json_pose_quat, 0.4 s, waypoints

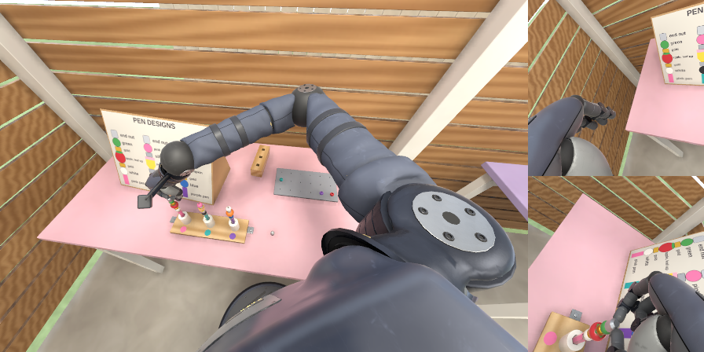R 501 35 158, 0 0 -100, 80 60 0, 0, tips 15 36 106, 19 57 108, 7 45 63, -10 42 56, -22 42 51. L 445 354 442, 0 0 -100, -100 0 0, 96, tips 15 12 123, 21 -106 124, 4 -106 125, -13 -107 122, -28 -104 102. Base. Head -34 52. Camera 113 -42 623, 51 -35 -79, -56 -83 0
{"right": {"position": [0.501, 0.035, 0.158], "rotation": [0.001, -0.446, -0.895, 0.000], "gripper": 0.000, "thumb": [0.015, 0.036, 0.106], "index": [0.019, 0.057, 0.108], "middle": [0.007, 0.045, 0.063], "ring": [-0.010, 0.042, 0.056], "little": [-0.022, 0.042, 0.051]}, "left": {"position": [0.445, 0.354, 0.442], "rotation": [0.001, 0.707, -0.707, 0.000], "gripper": 0.096, "thumb": [0.015, 0.012, 0.123], "index": [0.021, -0.106, 0.124], "middle": [0.004, -0.106, 0.125], "ring": [-0.013, -0.107, 0.122], "little": [-0.028, -0.104, 0.102]}, "base": [0.000, 0.000, 0.000], "head": [-0.595, 0.904]}

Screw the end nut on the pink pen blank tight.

{"right": {"position": [0.498, 0.035, 0.158], "rotation": [-0.001, -0.592, -0.806, 0.000], "thumb": [0.023, 0.059, 0.089], "index": [0.024, 0.035, 0.091], "middle": [0.007, 0.045, 0.062], "ring": [-0.010, 0.042, 0.057], "little": [-0.021, 0.042, 0.051]}, "base": [0.000, 0.000, 0.001], "head": [-0.588, 0.904]}
